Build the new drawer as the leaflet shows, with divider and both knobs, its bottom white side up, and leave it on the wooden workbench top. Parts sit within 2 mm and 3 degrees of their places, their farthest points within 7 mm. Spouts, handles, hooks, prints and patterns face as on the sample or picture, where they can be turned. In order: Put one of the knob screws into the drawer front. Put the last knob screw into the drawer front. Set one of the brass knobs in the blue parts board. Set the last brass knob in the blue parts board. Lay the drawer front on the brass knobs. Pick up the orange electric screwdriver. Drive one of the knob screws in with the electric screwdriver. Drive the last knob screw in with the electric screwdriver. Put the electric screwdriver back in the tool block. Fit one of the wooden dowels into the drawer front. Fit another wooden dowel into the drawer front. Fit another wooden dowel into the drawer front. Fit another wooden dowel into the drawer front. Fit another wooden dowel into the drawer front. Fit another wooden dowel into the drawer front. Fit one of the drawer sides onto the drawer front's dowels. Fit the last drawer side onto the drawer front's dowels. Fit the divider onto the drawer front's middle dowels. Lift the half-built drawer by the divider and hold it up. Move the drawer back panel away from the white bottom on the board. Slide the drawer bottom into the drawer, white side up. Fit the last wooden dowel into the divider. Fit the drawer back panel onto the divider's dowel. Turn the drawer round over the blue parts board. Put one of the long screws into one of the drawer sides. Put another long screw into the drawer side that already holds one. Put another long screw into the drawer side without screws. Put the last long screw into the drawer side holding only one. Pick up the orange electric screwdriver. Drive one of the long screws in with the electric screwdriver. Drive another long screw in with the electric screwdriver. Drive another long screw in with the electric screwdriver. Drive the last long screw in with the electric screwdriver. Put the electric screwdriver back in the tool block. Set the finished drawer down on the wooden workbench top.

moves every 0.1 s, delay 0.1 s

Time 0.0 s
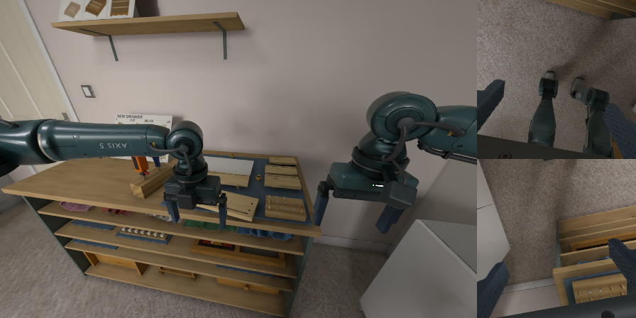C528 R556567310500600500401500516110e618524269 L476581323500600500599500485110e403522305 E508527

hold
R500497500 L500497500
R500491500e500491500 L500491500e500491500
R500483500e500482500 L500482500e500482500
R500477500e500477500 L500476500e500477500
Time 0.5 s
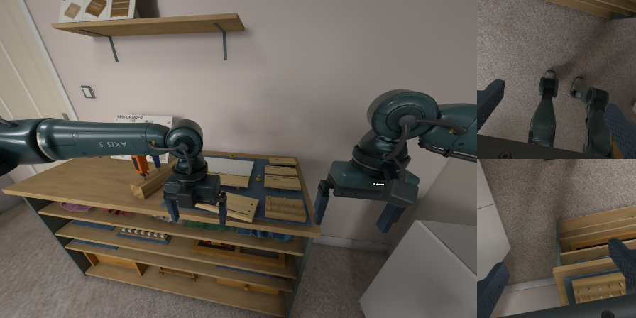C528 R556566310500600500401500516110e617525269 L476581323500600500599500485110e403523305 E508527

R500473500e499476500 L500474500e500476500
R500474500e499477500 L500475500e500477500
R500479500e500479500 L500479500e500479500
R500482500e500480500 L500482500e500480500
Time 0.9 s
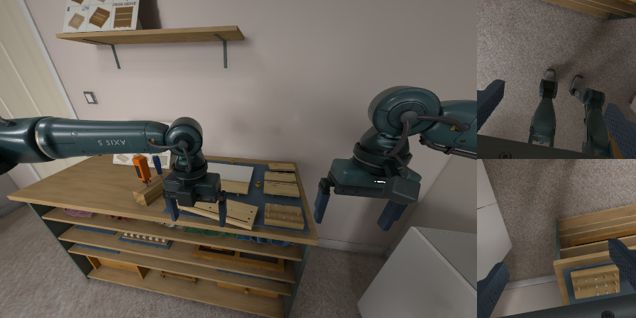C528 R556565310500600500401500516110e617525269 L476580323500600500599500485110e403523305 E508527

R500486500e501482500 L500486500e500482501
Le500490501
L500499500
hold
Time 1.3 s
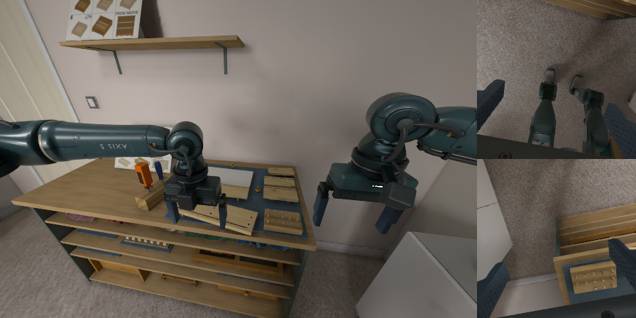C527 R556567310500600500401500516110e618524269 L476582323500600500599500485110e403522305 E508527

hold
hold
hold
B503498507
B509496518
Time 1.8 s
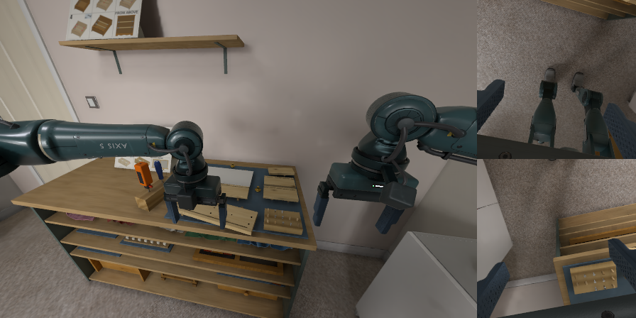C528 R556567310500600500401500516110e618524269 L476582324500600500599500485110e403522305 E508527

B515493531
B521490542
B526488553
B530487562
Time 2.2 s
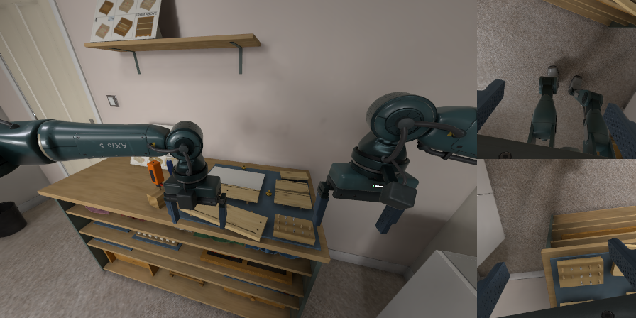C527 R556567310500600500401500516110e618524265 L476582324500600500599500485110e403522306 E508527

B533486569
B536485574
B538484576
B538484576
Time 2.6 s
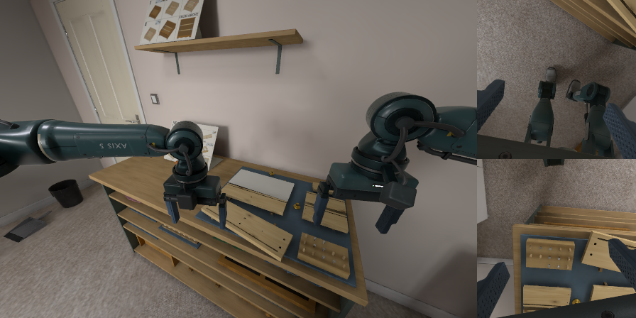C528 R556567310500600500401500516110e618524264 L476582324500600500599500485110e404522306 E508527

B536484575
B534485570
B531487564
B527489555
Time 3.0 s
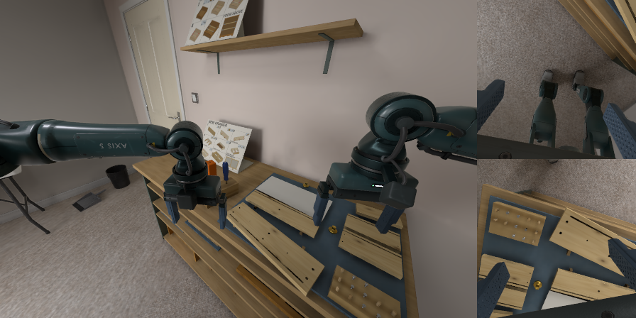C528 R556567310500600500401500516110e618524265 L476582324500600500599500485110e403522306 E508527

B522490546
B516492535
B510495522
B504498509
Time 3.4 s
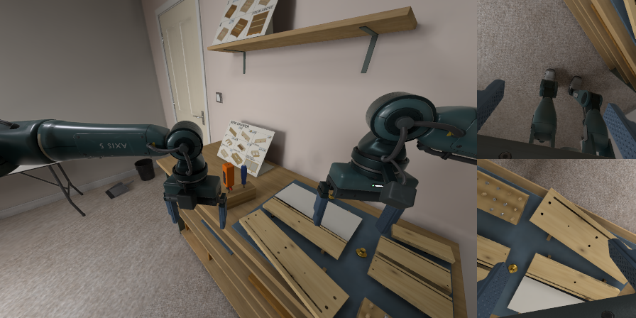C528 R556567309500600500401500516110e617524267 L476582323500600500599500485110e403522305 E508527

hold
hold
hold
hold
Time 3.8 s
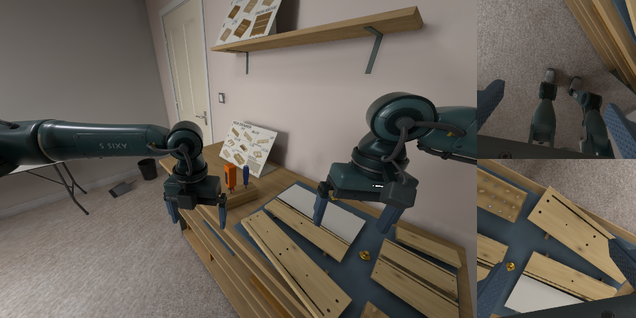C527 R556567310500600500401500516110e618524269 L476582324500600500599500485110e403522305 E508527

E499501
E484506
E457517
E422530
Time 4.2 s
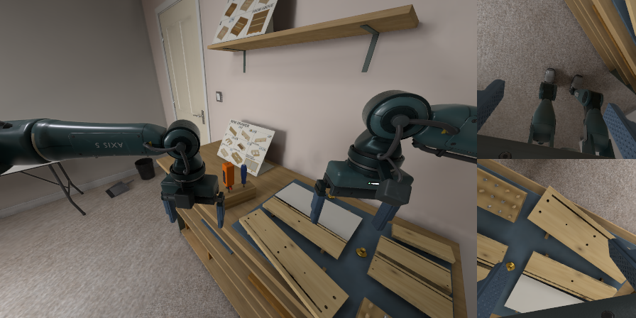C528 R553566311500600500401500513110e616524273 L473581323500600500599500489110e400522302 E507528

E392541
E374548
E372549
E387543
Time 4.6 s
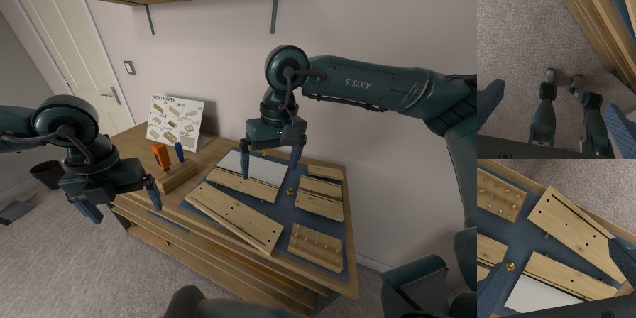C538 R511563328500600500405500469110e585520321 L434578303500600500594500533110e378518253 E481538

E417532
hold
hold
hold
